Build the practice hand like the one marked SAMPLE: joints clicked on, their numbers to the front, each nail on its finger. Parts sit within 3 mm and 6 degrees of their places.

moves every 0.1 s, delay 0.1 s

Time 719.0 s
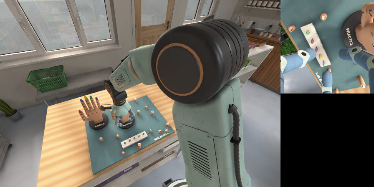C543 R479636339503600498555500584042t500471647i525515646m475514646e522518288

R519512482501542500500
R518512483501542500500
R518512484501542500500
R518513483501542500500
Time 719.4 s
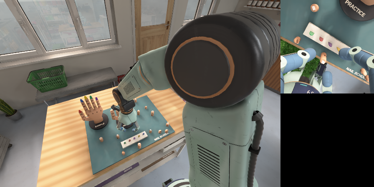C543 R487641332501600499594499535042t500471647i525515646m475514646e526516285

R518516482501541500500
R518518483501538500500
R518522484500528500500
R516525486500518500500
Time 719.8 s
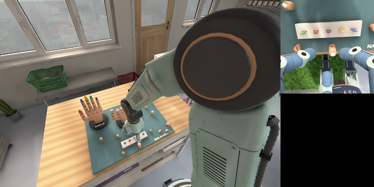C543 R495648324500600500597500478042t500471647i525515646m475514646e527516285

R509522491500509500500
R503516496
R501508499
hold
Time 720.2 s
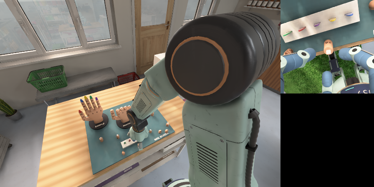C543 R498657321500600500594500466042t500471647i525515646m475514646e524518288

R500500500
hold
R500502500t500505500i497498501m504498500
R501508501
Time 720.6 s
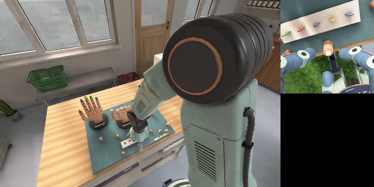C543 R498657321500600500594500466041t500472647i525514646m476514646e524518288

R502515501500501500500t500505500i496498500m504498500
R502519501t500505500i495497500m504498500
R501519500t500505500i495497500m504498500
R500514500t500505500i495498500m504498500
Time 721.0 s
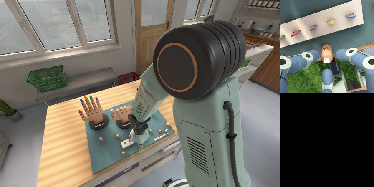C543 R499664321500600500594499466028t500479647i520511647m481511646e520522294

R500508500t500505500i495497500m504498500
R500503500t500505500i495497500m504498500
Rt500505500i495497500m504497500
Rt500505500i495497500m504497500
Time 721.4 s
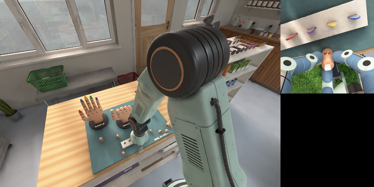C543 R499666321500600500594500466018t500485647i515509647m485509647e519523296

Rt500503498i495497497m504498498
Rt500509495i487493492m512493493
Rt500515491i480489486m519489487
R500499500t500517491i479488486m521488486
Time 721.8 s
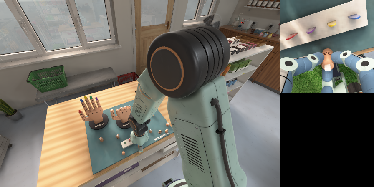C543 R499666321500600500594500466014t500486646i513507646m486508646e519523296

R499491502t500516491
R496482505500499500500m520489487
R491476510500491500500
R488474515500481500500
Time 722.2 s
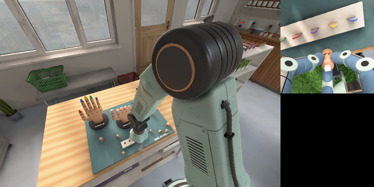C543 R497660324500600500596500471014t500487646i513507646m486508646e522520292

R487477517500470500500
R487481516500463501500
R488483514500460500500
R489484514500458500500
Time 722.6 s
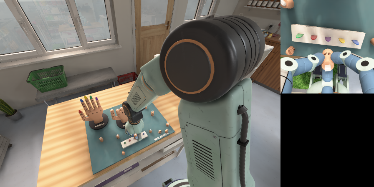C543 R492651330500600500598500522014t500487646i513507646m486508646e523518289

R489485513500458500500
R489486513500459500500
R489485514500458500500
R489486514500458501500
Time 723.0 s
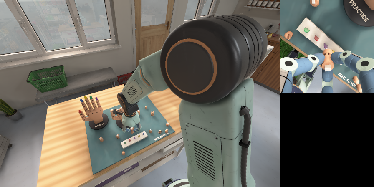C543 R487644336501600500566500575014t500487646i513507646m486508646e523518289

R489486514500459501500
R488486514500459500500
R488486514500459500500
R488487514500458500500
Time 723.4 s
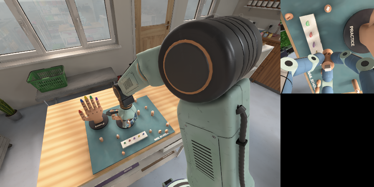C543 R482638342500600500511500599014t500487646i513507646m486508646e523519290

R489487515500458500500
R489486515500459500500
R488486515500458501500
R488487514500458501500
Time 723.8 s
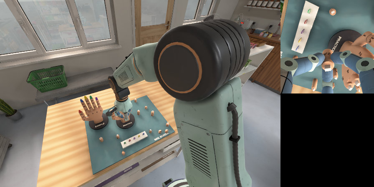C543 R477632349500600500450500587014t500487646i513507646m486508646e521520292

R488487514501459500500
R488487515501459500500
R487486517500461500500
R485484519500466500500
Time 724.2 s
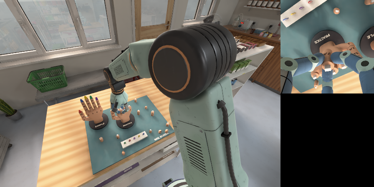C543 R472626356500600500410500543014t500487646i513507646m486508646e519522295

R484484520500476500500
R485488518500487500500
R489495513
R494501508
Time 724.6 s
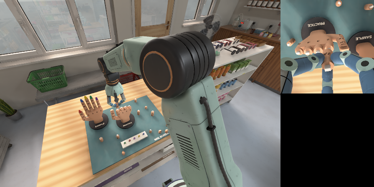C543 R466621363501600500402501521014t500487646i513507646m486508646e515526299

Ri479489487m519488487
hold
R500500500
hold
R500501500
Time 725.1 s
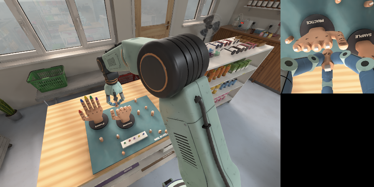C543 R465621364500600500402500521014t500487646i513507646m486508646e514527300

R500506500
R500511500
R500513500
R500512500
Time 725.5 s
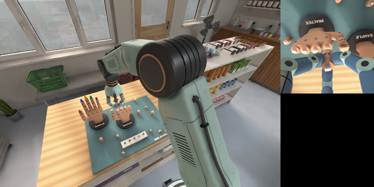C543 R465625364500600500402500521014t500487646i513507646m486508646e514528301

R500512500
R500511500
R500509500
R500507501
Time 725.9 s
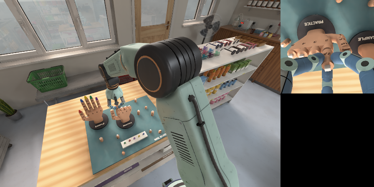C543 R465630364501600500402501521014t500487646i513507646m486508646e513529302

R500504500
hold
hold
R500506501t500519489i475487483m523486484
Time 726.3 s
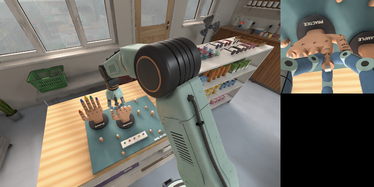C543 R465630364500600500402500521013t500487646i513507646m486508645e512529302

R500509501t500527482i466481471m533480472
R499512500t500528480i465481469m534480470
R499515500t500528480i465480469
R499516501t500528481m534480471
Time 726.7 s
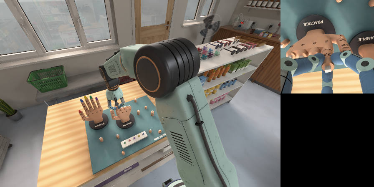C543 R465631364500600501402500521012t500487645i512507645m487508644e512529303

R500517501
hold
hold
R499509501
R499503501
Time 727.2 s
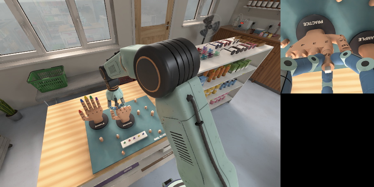C543 R465631365500600501402500521012t500488644i512507645m487508644e512529303

R499500501499499499500
R500498501
R500498501
hold
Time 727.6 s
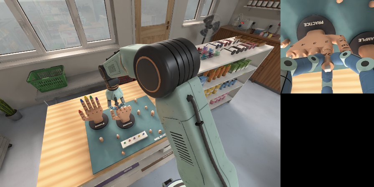C543 R465630364501600500402501520013t500487645i512507645m487507645e512529302

hold
R500499501t500516492i480488487m520489488
Rt500499500i499500500m501500500
R501491501t500498500i501501500m498501500
R503484502t500496500i503502500m497502500
R511483503500498500500t500489500i508505499m491505500
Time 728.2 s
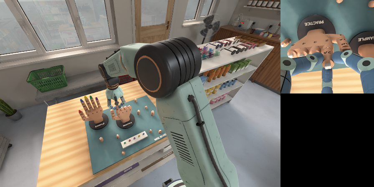C543 R466627364501600500402501520019t500484646i516509647m485509645e513528301

R521488505500495500500t500487501i512506500m490506501
R529498508500488500500i509505501
R535507510500480500500
R540515511500470500500t500498500i501501500m498501500
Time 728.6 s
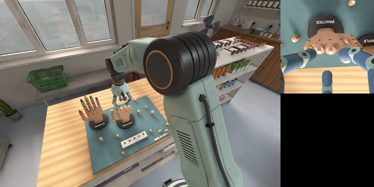C543 R478625368500600500400500502042t500471646i525515647m475514646e519526301

R543519512500464500500
R545523513500460500500
R545525513501459500500
R545527513501458500500
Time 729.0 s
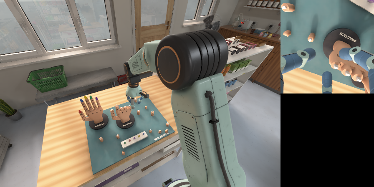C543 R497635373500600500415500448043t500470646i526515646m474515646e525526305

R544528512501459500500
R542528511500462500500
R538526510501468500500
R533525509501479499500
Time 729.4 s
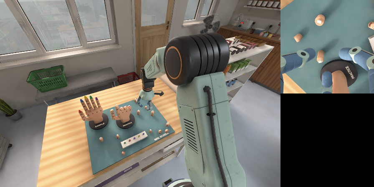C543 R515647378499600500455499411043t500470646i526515646m474515646e530530311

R527523507501489499500
R517518505
R508513502500499500500
R502507501
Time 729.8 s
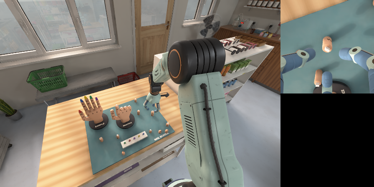C543 R523655380500600500464500407043t500470646i526515646m474515646e532533316

hold
hold
hold
hold
R501508500t500504500i496498500m504498500
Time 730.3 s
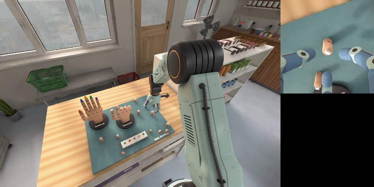C543 R523656380500600500464500407043t500470646i526515646m474515646e532534317

R503516500500499500500
R503519500t500504500i496498500
R501518500t500504500i496497500m504498500
R500514500t500504500i496497500
